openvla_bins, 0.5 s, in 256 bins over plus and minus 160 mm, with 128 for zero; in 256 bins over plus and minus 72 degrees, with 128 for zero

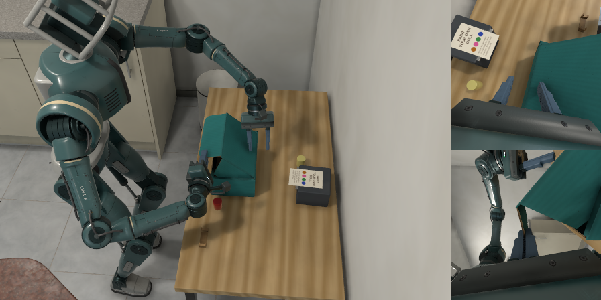R -69 16 1569, 9 -74 67, 27 67 70, 2. L 119 -13 1651, 7 95 30, -99 5 9, 49. Base. Camera 1346, -3 -68 -74

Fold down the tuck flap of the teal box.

136 139 138 125 153 105 0 128 128 128 128 128 128 116 128 128 128
